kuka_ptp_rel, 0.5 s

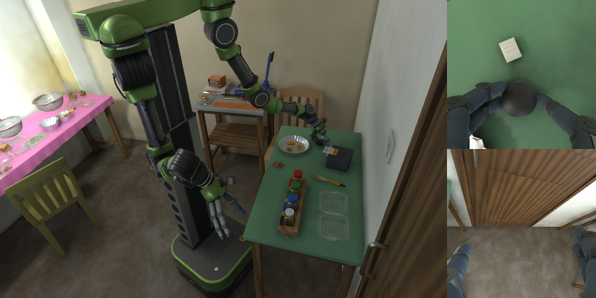R joints 20 0 129 37 -112 51, 525 -298 389, 69 -13 -72, 27 -87 41, 126, tips 0 -75 146, 12 74 147, -12 74 147. L joints 60 18 46 48 -44 75, 382 668 27, 4 31 -95, 99 -15 0, 36, tips 0 25 145, 12 -27 147, -12 -29 146. Torso joints 804. Base. Camera 919 -687 1091, -57 56 -61, 76 64 -11

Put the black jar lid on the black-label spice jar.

R: PTP_REL {A1 -0.05, A2 0.03, A3 -0.04, A4 -0.03, A5 0.02, A6 0.02}
L: PTP_REL {A1 -2.80, A2 -10.71, A3 29.63, A4 -8.71, A5 -15.63, A6 13.60}
L: GRIP(21.6)
